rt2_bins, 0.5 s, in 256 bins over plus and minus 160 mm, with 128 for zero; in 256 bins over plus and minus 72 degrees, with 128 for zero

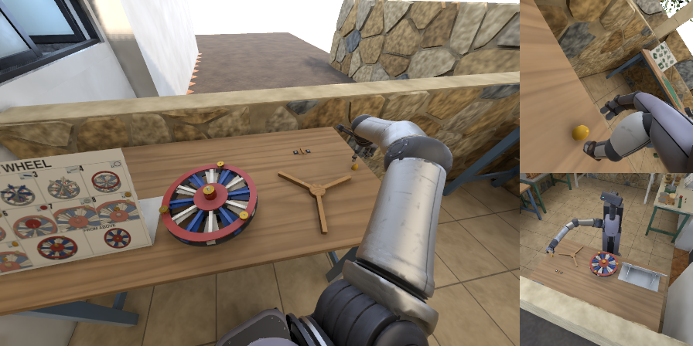R 441 -653 66, -1 1 -100, -2 -100 -1, 47, tips 13 9 104, 20 69 105, 5 69 106, -9 34 56. Base. Head -26 46. Camera 124 -38 541, 63 -30 -72, -43 -90 0

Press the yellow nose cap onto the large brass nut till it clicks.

0 128 128 117 128 128 128 129 128 133 128 128 124 128 128 124 128 128 128 128 128 128 128 128 128
